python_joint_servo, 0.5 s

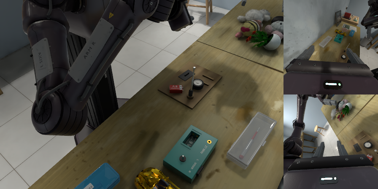R joints 56 37 -36 132 -70 12 -46, 332 60 285, -9 87 -48, 65 -31 -69, 42. L joints 48 85 -39 105 -46 47 -114, 502 251 270, 28 -88 -39, -94 -33 7, 110. Torso joints 622. Base. Camera 633 -543 619, -44 54 -72, 80 59 -5
right.servo_j([0.976, 0.654, -0.624, 2.297, -1.221, 0.208, -0.807])
right.gripper.move(0.042)
left.servo_j([0.842, 1.480, -0.679, 1.834, -0.803, 0.823, -1.994])
left.gripper.move(0.110)
torso.move(0.622)
base.move(0.000, 0.000, 0.000)

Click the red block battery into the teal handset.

right.servo_j([1.535, 0.484, -1.262, 2.328, -1.253, -0.016, -0.424])
left.servo_j([0.839, 1.480, -0.680, 1.836, -0.799, 0.821, -1.994])
torso.move(0.623)
